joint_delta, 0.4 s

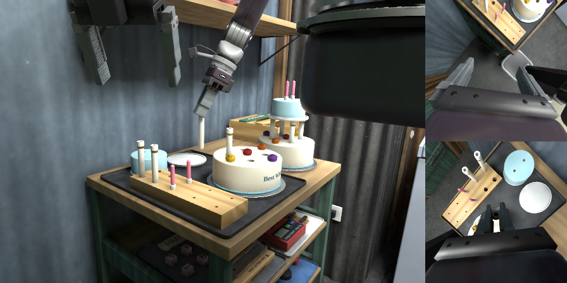R joints -1 37 30 82 -122 -25 -106, 542 -96 205, 25 37 -90, 82 -57 0, 17. L joints 29 7 20 130 -128 -32 -132, 342 236 312, 23 -35 -91, -83 -55 0, 94. Torso joints 903. Base. Camera -9 472 323, 64 -73 -25, -75 -67 2

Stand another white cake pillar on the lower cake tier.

R618385597576550480327494 L500500500500500501500500 B500500500
